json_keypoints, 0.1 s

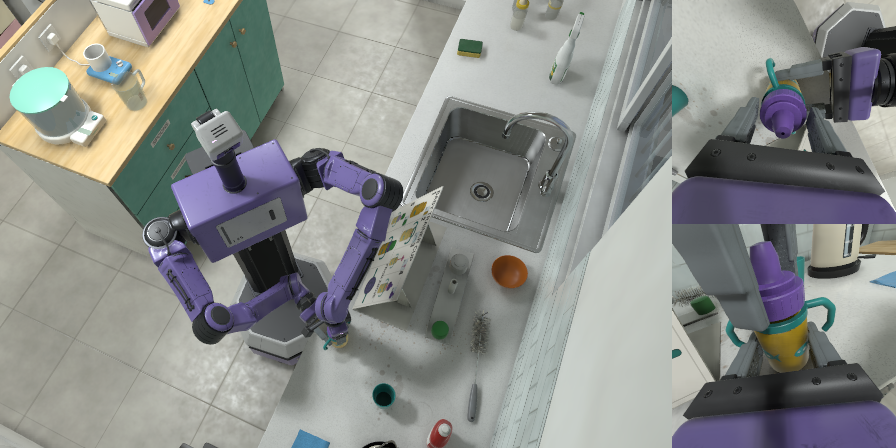R 465 91 40, 93 30 -21, 31 -95 0, 60. L 468 93 103, 0 0 -100, -99 11 0, 68. Base. Camera 940 -27 1735, -43 15 -89, 44 89 -6
{"right": {"points": [353.0, 54.5, 65.3, 452.4, 128.8, 40.5, 477.1, 52.3, 40.4]}, "left": {"points": [468.1, 92.8, 223.4, 424.6, 97.5, 103.3, 511.9, 88.2, 103.4]}, "base": [0.0, 0.0, 0.000]}

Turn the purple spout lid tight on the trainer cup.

{"right": {"points": [352.8, 54.6, 65.3, 453.8, 123.9, 40.5, 475.3, 57.3, 40.5]}, "left": {"points": [467.8, 92.7, 224.2, 430.6, 70.4, 104.0, 506.0, 115.6, 104.4]}, "base": [0.0, 0.0, -0.001]}
